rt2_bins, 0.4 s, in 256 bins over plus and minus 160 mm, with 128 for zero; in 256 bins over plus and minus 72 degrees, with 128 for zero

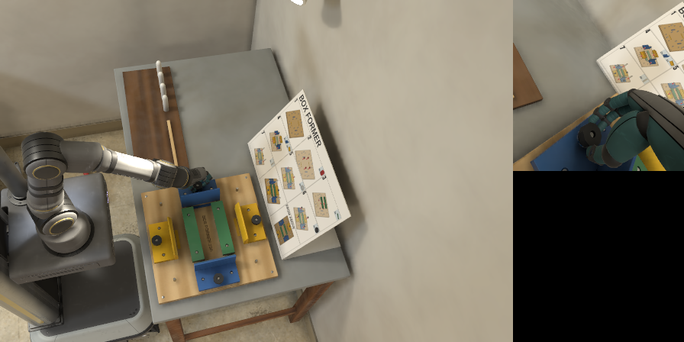R 457 62 51, 0 0 -100, 95 30 0, 23, tips 3 22 103, 21 58 105, 5 58 106. Base. Camera 354 -593 1375, 20 44 -88, 97 -24 9

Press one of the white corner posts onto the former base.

0 127 135 154 128 128 128 120 133 120 129 128 134 128 128 135 127 128 128 128
